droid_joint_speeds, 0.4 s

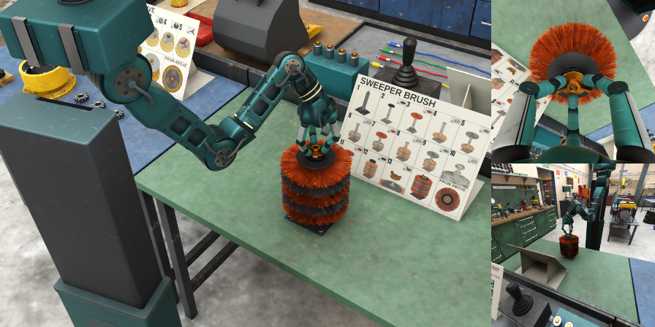R joints 33 26 102 -33 -102 -138, 423 -290 259, 0 1 -100, 0 100 1, 33, tips 0 -22 154, 23 13 154, -22 13 154. Torso joints 835. Base. Camera -666 -623 1217, 67 33 -66, 38 -92 -7

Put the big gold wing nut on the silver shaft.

[-0.02, 0.02, -0.04, -0.06, -0.03, 0.07, 0.88, 0.000, 0.000, 0.000, 0.000, 0.000, 0.000, 0.000, 0.000, 0.000, 0.000, 0.000, 0.000, 0.000]
